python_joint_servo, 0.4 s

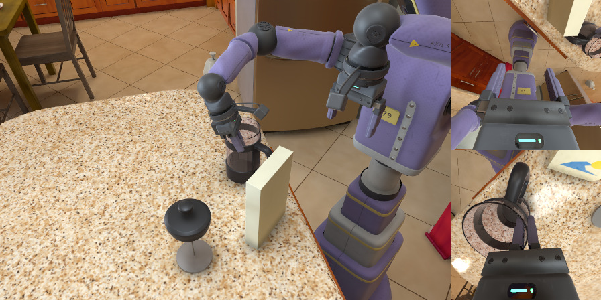R joints 110 57 -114 78 122 -88 -105, 367 -253 145, -20 31 -93, 85 53 -1, 6. L joints 138 11 -103 76 133 -98 63, 328 -6 338, 0 0 -100, 0 -100 0, 68. Torso joints 417. Camera 829 208 736, -49 -55 -68, -73 69 -3
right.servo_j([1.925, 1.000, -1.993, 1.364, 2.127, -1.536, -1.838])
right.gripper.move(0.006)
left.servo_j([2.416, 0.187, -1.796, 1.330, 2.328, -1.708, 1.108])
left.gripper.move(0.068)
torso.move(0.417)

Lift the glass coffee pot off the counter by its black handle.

right.servo_j([1.897, 0.950, -1.960, 1.364, 2.099, -1.620, -2.040])
right.gripper.move(0.000)
